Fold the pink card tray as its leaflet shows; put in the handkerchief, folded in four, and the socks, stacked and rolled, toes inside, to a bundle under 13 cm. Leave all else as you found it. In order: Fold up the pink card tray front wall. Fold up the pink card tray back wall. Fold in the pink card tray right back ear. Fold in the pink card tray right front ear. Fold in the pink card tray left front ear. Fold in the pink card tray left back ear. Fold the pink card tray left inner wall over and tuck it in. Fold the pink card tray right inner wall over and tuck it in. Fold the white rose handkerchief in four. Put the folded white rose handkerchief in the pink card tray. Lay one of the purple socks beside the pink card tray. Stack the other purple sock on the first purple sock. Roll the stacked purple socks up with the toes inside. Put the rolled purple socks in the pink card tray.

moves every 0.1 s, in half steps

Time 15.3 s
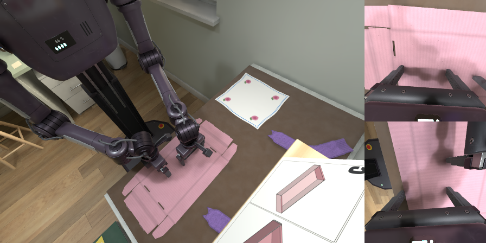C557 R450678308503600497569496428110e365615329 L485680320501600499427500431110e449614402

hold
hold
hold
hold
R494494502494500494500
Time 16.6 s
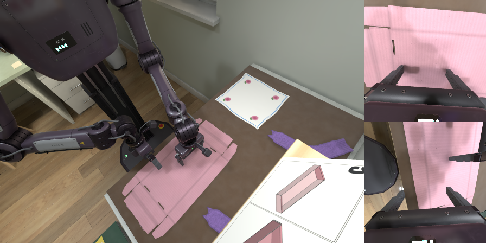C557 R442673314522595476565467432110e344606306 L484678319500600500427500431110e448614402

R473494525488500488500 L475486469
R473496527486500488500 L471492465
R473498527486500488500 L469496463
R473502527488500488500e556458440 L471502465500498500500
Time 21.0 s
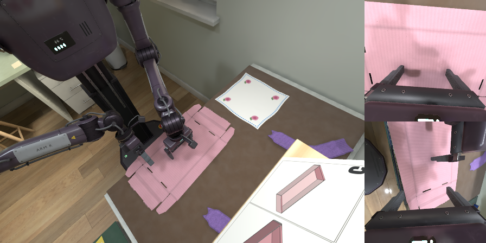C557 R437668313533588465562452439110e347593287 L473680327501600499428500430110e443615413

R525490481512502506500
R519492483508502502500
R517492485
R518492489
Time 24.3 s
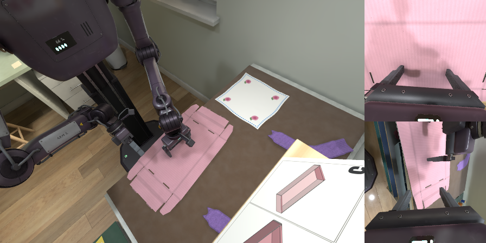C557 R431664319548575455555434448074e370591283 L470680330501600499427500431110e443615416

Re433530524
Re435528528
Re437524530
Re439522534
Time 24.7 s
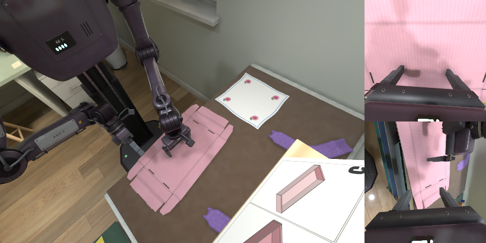C557 R431664319548575455555434448074e356598290 L470680330501600499427500431110e443615416

R498498502498500498500e443520536
Re447518538
R500498502e449516540
Re449514544
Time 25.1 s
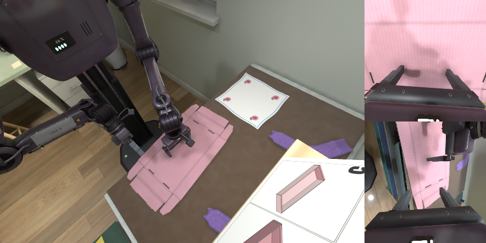C557 R431664319549575455554434449074e344602298 L470680330501600499427500431110e443615416

Re452512546
Re456510549
Re458510553
Re460508557
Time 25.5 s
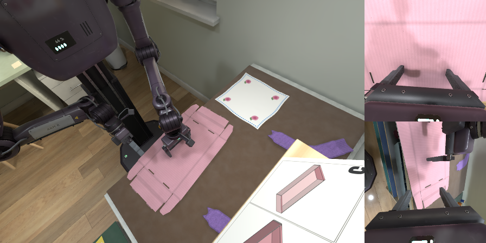C557 R431664319549575455554434449074e334604310 L470680330501600499427500431110e443615416

Re462506561
R498500504500500498491e466504561 L496508508
R484504513496500494500e469498543 L492508512
R469506527490498490486 L485508518
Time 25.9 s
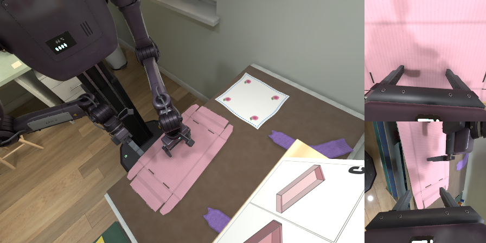C557 R429665320550573454553432449074e326605322 L470680330501600499427500432110e442615417

R465510531486496488500 L483508521
R465514529486498486500 L483508521
R469520525486498486500 L485508520
R477522519486498486500 L487508518
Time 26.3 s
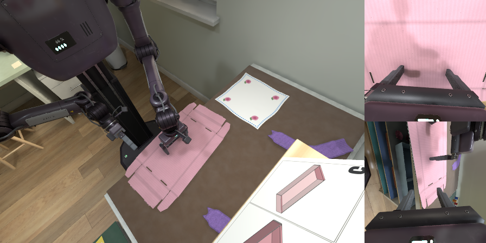C557 R422668326558563448547422458060e322603325 L467680333501600499427500431110e441615420

R486522514486498488500 L489508516
R492522506488498488500 L489508516
R498514504492498492500
R500504504
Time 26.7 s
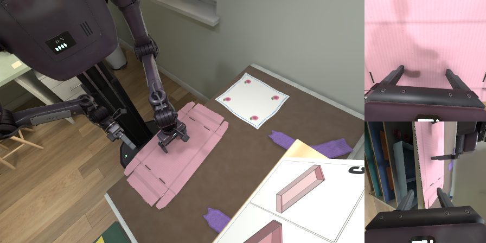C557 R420672327564553444540415465060e322604327 L466680335501600499427500431110e441615422

hold
hold
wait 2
R500500498
hold
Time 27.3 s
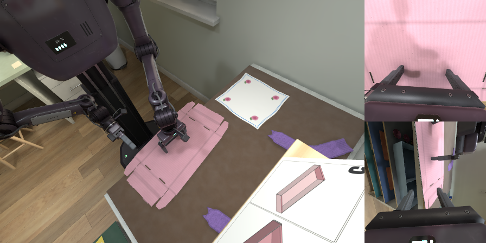C557 R420673327564553444540415465060e322604327 L466680335501600499427500431110e441615422

hold
hold
R510508492500500500497
R523516483 L498510506
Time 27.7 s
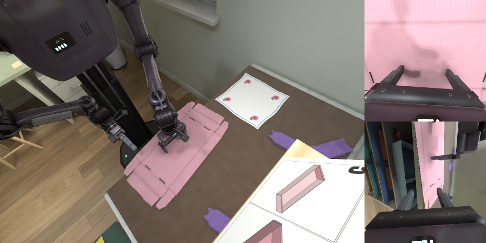C557 R422674326564553444540415465060e323604327 L466680335501600499427500431110e441615422

R527518479 L500510504
R527518479 L500512502
R527518477500498500493
R525518481
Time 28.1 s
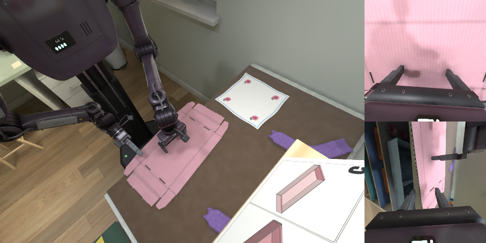C557 R427678321565553445540415466050e327606326 L466680335500600500427500431110e441615421

R514512486
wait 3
R500500502500500500460
R500500502500500500460
R502500500500500500460
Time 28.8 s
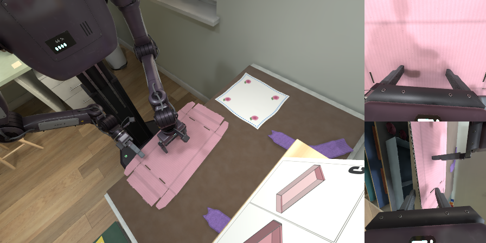C557 R429679320565553445540415466050e328607325 L466680335500600500427500431110e441615421

R502498500
R500498500
R500500500500500500462
R500500500
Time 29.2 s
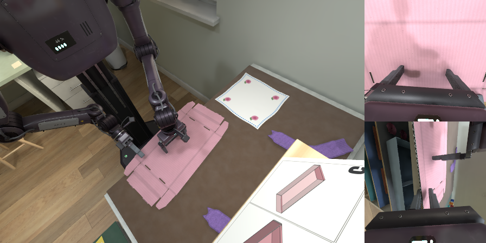C557 R428679320564553445540415466017e328607325 L466680335500600500427500431110e441615421

hold
hold
hold
hold
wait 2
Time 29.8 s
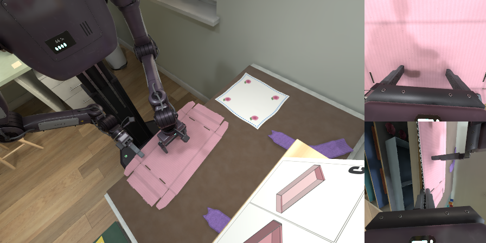C557 R429679320565552445540415466002e328607326 L466680335500600500427500431110e441615421

Re494498512
Re487496524
R502502500504500506500e487496520
R502500500513500516500e488494502
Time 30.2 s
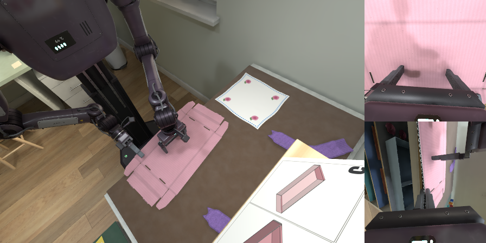C557 R429679320565552445540415466002e326606329 L466680335500600500427500431110e441615421

R502500498521500525500
R504500498523500527500
R504500498523500527500
R504500498523500529500
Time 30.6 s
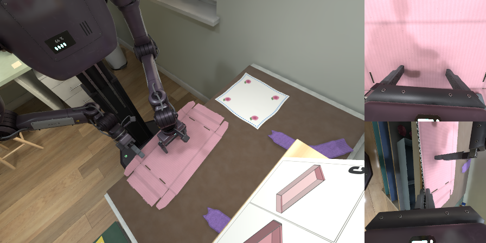C557 R429678319552572455555431453003e325605326 L466680335500600500427500431110e441615421

R504502498525500529500
R504502500525500527500
R504502500523500527500
R504504500523500529500
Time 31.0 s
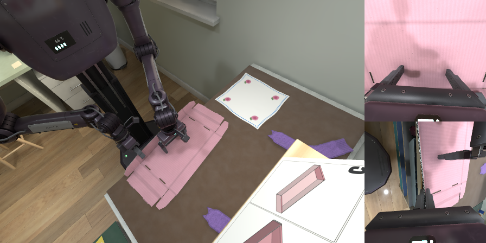C557 R429678319536588469567453443003e327606324 L466680335500600500427500431110e441615421

R504504500523500529500
R504504500523500529500
R504504500523500529500
R502506500523502529500
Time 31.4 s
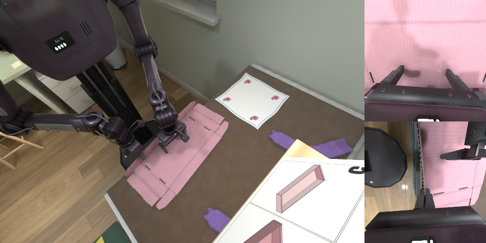C557 R430677318516598486575479437002e333610335 L466680335500600500427500431110e441615421

R502506500523502529500
R502506500523500529500
R502506500523500529500
R500508500523500529500
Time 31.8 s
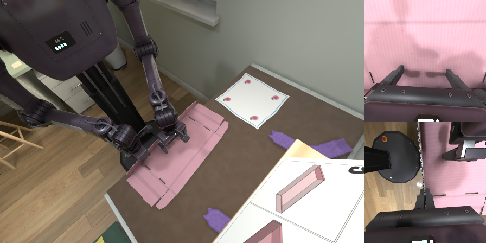C557 R431677318496600504576505435002e348614343 L466680335500600500427500431110e441615421

R500508500523500529500
R500508502523502529500
R500508502523502529500
R498508502523500529500
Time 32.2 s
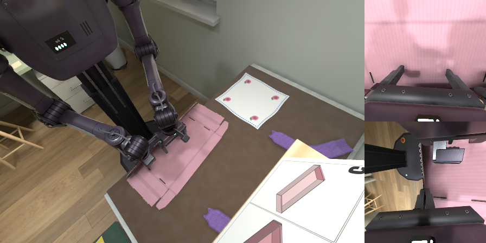C557 R432677317476595521572532438002e363615343 L466680335500600500427500431110e441615421

R498508502523500529500
R498510502523500529500
R498508504519500525500
R496508506512500514500
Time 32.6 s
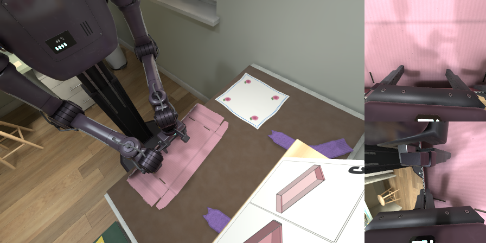C557 R432678316458584536564555446002e377613338 L466680335500600500427500431110e441615421

hold
R494506506
hold
R494506506498500500500
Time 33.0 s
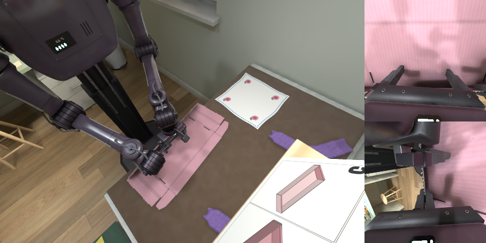C557 R432678316457583537563556446002e378613338 L466680335500600500427500431110e441615421

R494504506490500490500
R494504506483500481510
R494502506481500479500
R494500506481500479528
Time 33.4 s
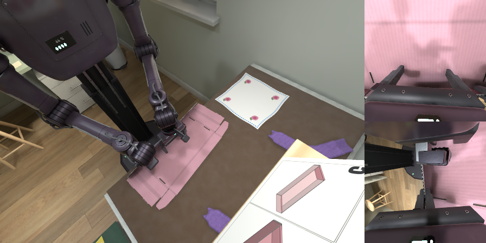C557 R432677317471592525570538440002e369615341 L466680335500600500427500431110e441615421

R494498506481500477500
R496498504481500477536
R498496502479500477500
R498498502479500477500
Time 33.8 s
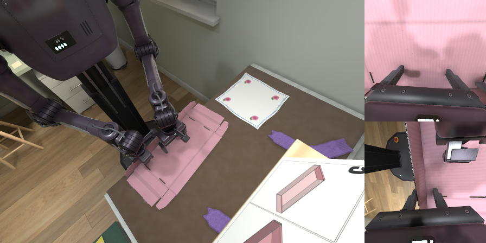C557 R431677318488599509575515436041e355615344 L466680335500600500427500431110e441615421

R498500504481500477500
R498500504485500479500
R498500502490500488500
hold
